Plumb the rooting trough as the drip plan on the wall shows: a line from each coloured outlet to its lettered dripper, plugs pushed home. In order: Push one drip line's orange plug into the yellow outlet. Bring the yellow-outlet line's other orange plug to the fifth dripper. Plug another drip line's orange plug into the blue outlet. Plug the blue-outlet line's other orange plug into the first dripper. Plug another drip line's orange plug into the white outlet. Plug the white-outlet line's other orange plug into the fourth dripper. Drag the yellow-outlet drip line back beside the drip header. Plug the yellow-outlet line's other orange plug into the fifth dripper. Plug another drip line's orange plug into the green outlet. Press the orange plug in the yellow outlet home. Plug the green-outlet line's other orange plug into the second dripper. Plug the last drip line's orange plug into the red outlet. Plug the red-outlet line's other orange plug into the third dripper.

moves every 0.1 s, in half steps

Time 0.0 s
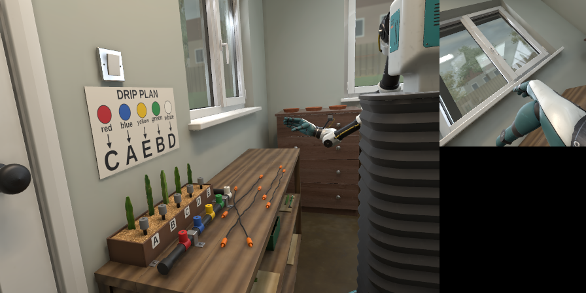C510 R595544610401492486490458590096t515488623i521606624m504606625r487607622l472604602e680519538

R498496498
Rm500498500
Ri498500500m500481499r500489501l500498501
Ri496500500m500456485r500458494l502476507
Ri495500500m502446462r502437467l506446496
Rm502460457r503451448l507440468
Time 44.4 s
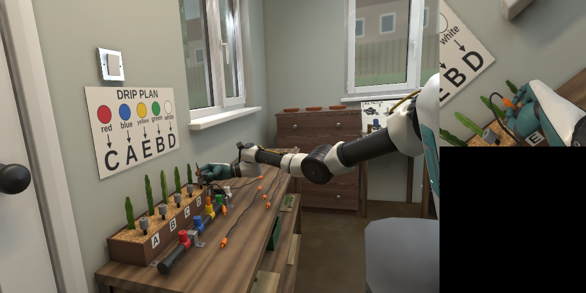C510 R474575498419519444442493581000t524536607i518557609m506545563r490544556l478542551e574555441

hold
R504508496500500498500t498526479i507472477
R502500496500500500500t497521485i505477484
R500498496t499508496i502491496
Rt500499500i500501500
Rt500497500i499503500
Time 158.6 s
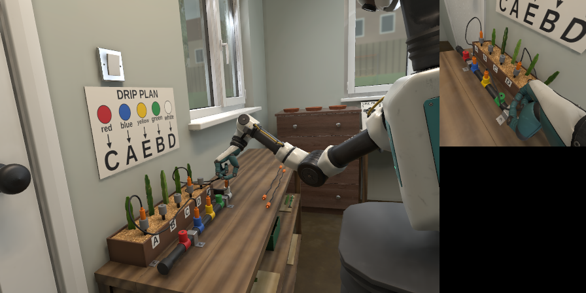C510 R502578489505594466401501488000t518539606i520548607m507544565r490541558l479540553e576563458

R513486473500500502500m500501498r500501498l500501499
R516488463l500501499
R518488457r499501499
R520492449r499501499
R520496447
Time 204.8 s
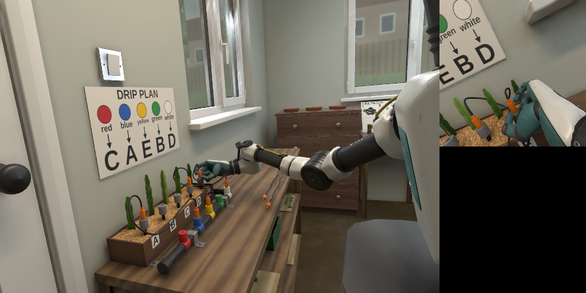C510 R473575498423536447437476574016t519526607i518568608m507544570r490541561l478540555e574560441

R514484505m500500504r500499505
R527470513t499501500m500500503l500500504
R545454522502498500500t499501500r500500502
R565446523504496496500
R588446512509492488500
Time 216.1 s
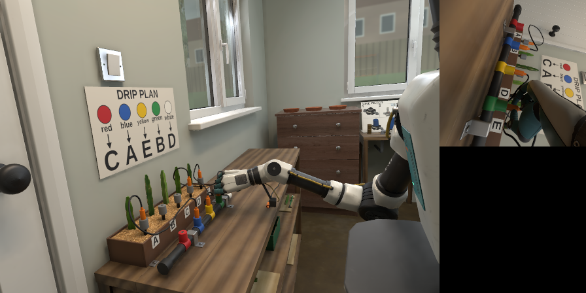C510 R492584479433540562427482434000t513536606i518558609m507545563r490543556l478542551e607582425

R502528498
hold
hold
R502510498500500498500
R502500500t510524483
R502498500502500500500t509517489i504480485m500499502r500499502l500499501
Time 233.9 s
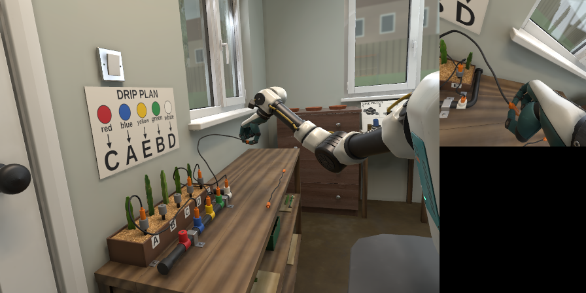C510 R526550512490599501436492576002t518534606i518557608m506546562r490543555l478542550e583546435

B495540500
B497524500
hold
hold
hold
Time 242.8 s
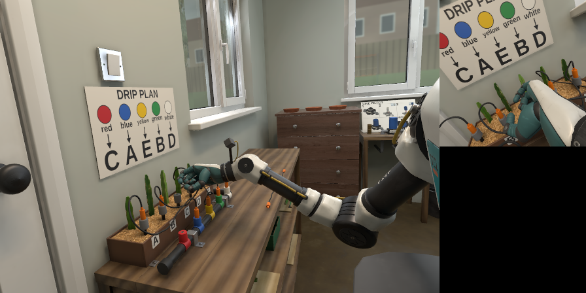C510 R468565444421542456445481581013t517527606i517567607m507543575r490541566l479540559e578581399

R610470553517476481500
R610476553517474479500
R610484553517474479500
R610494553517474479500
R608508555517474479500
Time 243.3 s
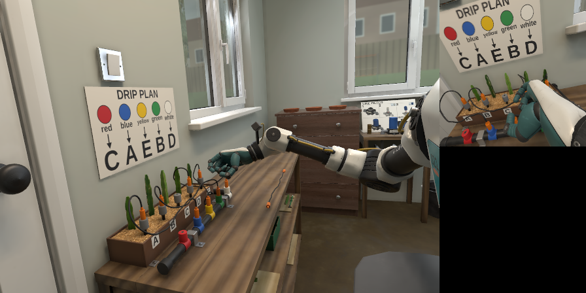C510 R495563457440561449426482565013t517527606i517567607m507543575r490541566l479540559e605556418

R606520553517472479500
R602532551515472479500
R596544548515474481500
R592552548517474481500
R590560546517474481500
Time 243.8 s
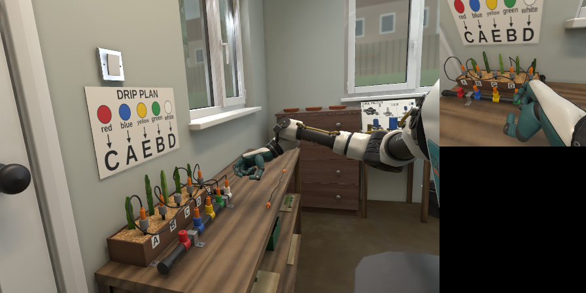C510 R517572469460575447413488548013t517527606i517567607m507543575r490541566l479540559e610545423

R588562544517474479500
R580568540515476481500
R571574533515478481500
R549576520513482485500
R528570509511486488500
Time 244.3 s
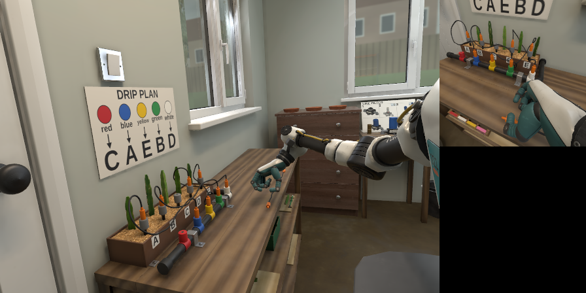C510 R536590479482585451405497530013t517527606i517567607m507543575r490541566l479540559e600548423

R512554501506492492500
R504536498
R502516496502498498500
R500504496
hold
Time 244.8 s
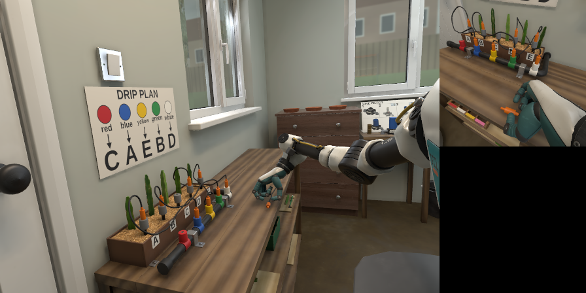C510 R538599480487587453403499525013t517527606i517567607m507543575r490541566l479540559e594551423

hold
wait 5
R502494494
hold
hold
hold
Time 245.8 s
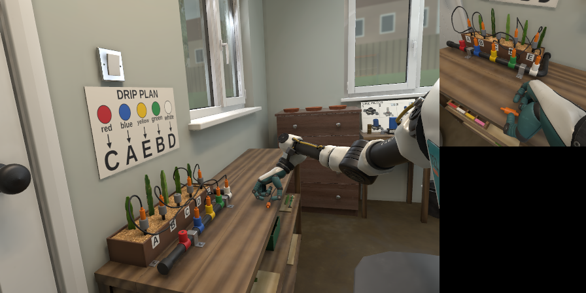C510 R538599480487587453403499525013t517527606i517567607m507543575r490541566l479540559e595551423

R502508496
R502520496500500498500
R502526494
R500520494502500498500
hold
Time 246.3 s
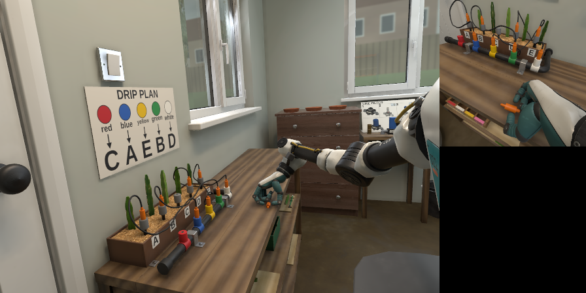C510 R538604480488587453403500525013t517527606i517567607m507543575r490541566l479540559e592552423

R502500496
hold
Rt500505500i500496500
hold
Ri500495500
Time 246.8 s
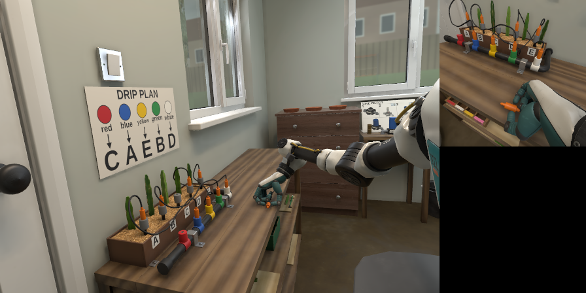C510 R538604480488588453403500525009t517530606i518564607m507543575r490541566l479540559e592552423

Ri501495500
Rt500501500i501495500
Rt500502500i501495500
Rt500503500i500495500
Rt500504498i500496498m500500499
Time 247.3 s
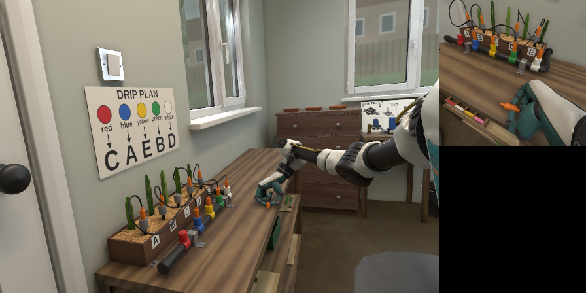C510 R538604480488588453403500525003t517533607i518558608m507543575r490541566l479540559e592552423

Rt502515492i503486491m500500497r500500498l500500498
Rt503524485i505479484r500500497
Rt504526482i506476482m500500497r500500497l501500497
Rm500500497r500500497
Rt503522486i505479485m500500497r500500497l501500498
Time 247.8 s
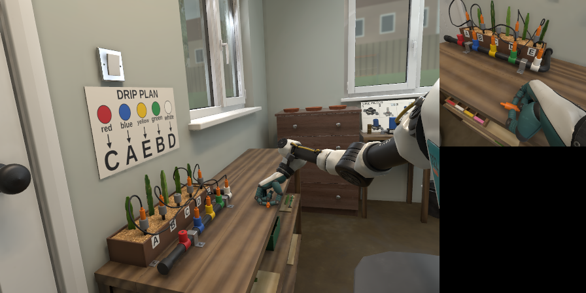C510 R538604480488588453403500525000t518535606i518557608m507543570r490541562l479540556e592552423

Rt502518489i504482488m500500497r500500497l500500498
Rt502513492i503486491m500500497r500500497l500500498
Rt502511494i503487493m500500497l500500498
R500490494m500500497r500501497l500501498
R500482494
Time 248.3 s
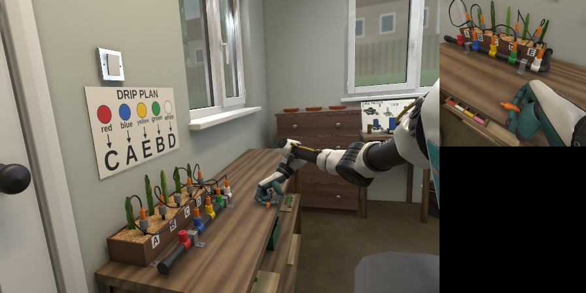C510 R538603480488588453403500525001t518535606i518557608m507543565r490541558l479540553e592552423

R500468492m500501498r500501498l500501498
R497454488504496502500
R487448475510490506500
R476452457516480511500t501512493m500501499r500501499l500501499
R465456438521470515500
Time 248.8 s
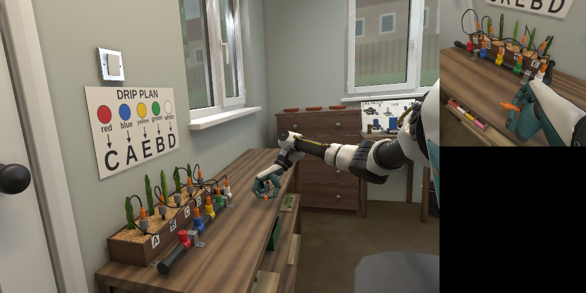C510 R534594475488590459402494517001t518534606i518557608m507545563r490542556l478542551e601551422

R455456426527462519500t502514492i503487492r499502499
R450454418529458521500t502516491i503485490
R446452414531456521500t502519489i504482488
R448452414533456521500t503521487i505480486
R448452414533456523500t503522486i504479485
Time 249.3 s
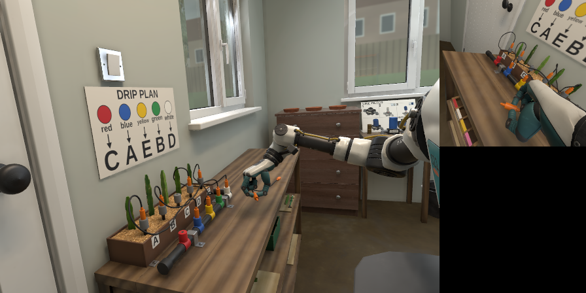C510 R523585458485596476404480482001t517535606i518557608m507545563r489543556l478542550e611548421

R446456416533458523500t504525483i506477483
R440460419537460524500t504526482i506476481
R433466423541466526500
R429472427543472528500
R425480431545478530500
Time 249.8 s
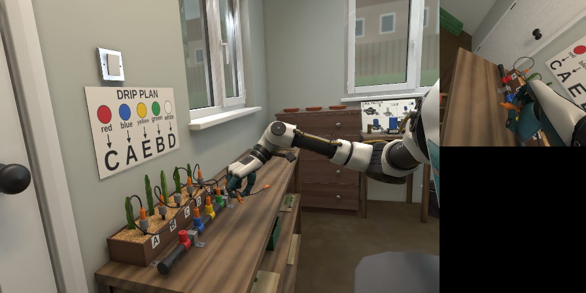C510 R507577441469595501419474447001t518535606i518557608m507545563r489543556l478542550e610552420

R423486435547482532500
R421488436549486532500t503524483i505477482
R421488438549488532500t503520487i505481486m500500499r500500499
R419490440549488532500t502516490i503484489m500501498r500501498l500501499
R421492440549486532500t502512494i503488493r500501499
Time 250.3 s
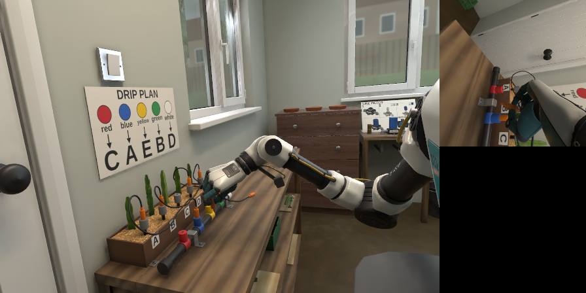C510 R485574426442575532435482427002t518535606i519557608m507546561r490544554l478543550e595575407

R421492440549486532500
R422492444547488532500t502513492i503487492m500499501r500500501l501499501
R430500451543488528500
R446514464535490522500
R463524478525492515500
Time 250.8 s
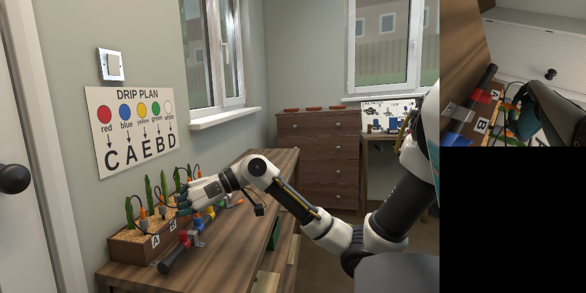C510 R468574416425546547445495416002t518534606i518557608m507545562r490544556l478542550e574591381

R480528491516496509500
R492522498508498504500
hold
hold
hold
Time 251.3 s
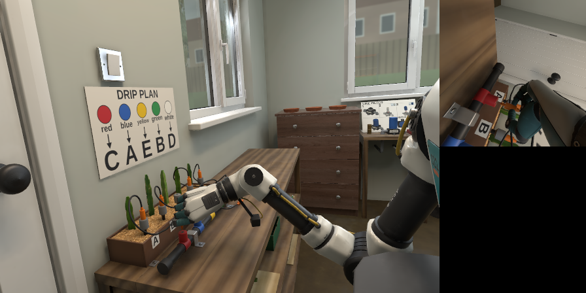C510 R466578416423542548447498415002t518534606i518557608m507545562r490544556l478542550e574593377

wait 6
R500496498
hold
hold
R500500500
R498504500502498500500
R498508500
R500510498
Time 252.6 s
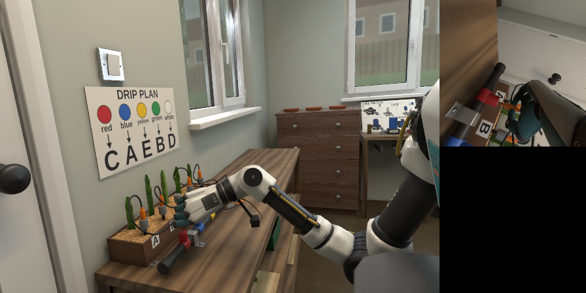C510 R466579416422541547447499415002t518534606i518557608m507545562r490544556l478542550e574592377

R502512496
R502514496
R502512498496500502500
R502514500492500504500t501515492i503486491
R502512502t502517490i504483489
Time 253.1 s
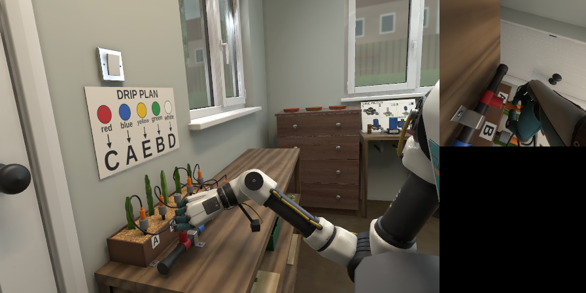C510 R466582416422541547447497415001t517535606i518557608m507545562r490544556l478542550e576593377

Rt503520488i504481487
Rt504522486i505479485
Rt504524484i505477483
Rt505525482i506476481
hold
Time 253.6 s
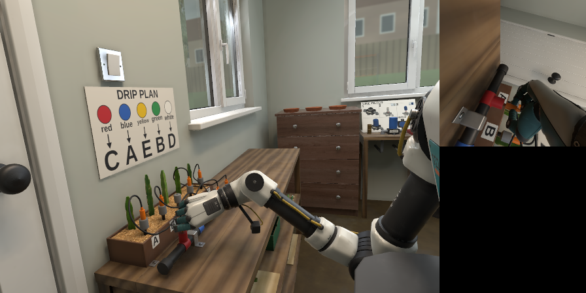C510 R466582416421541546447494415001t517535606i518557608m507545562r490544556l478542550e577593377

hold
R502512498496500502500
R502522498488500505500
R502534498480500509500
R502544498477500511500
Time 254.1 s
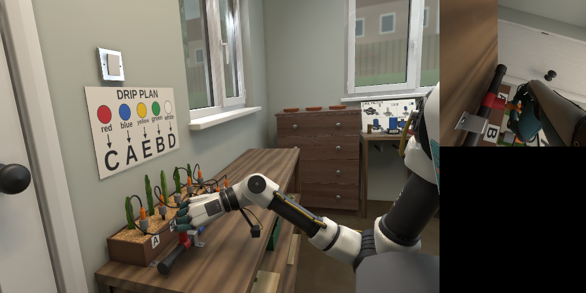C510 R466584416419541543448485416000t515536605i518557608m507545562r490544556l478542550e579593378

R502546498482500509500
R502536500488500503500
Rt509523484
hold
hold
R500512500500500498500
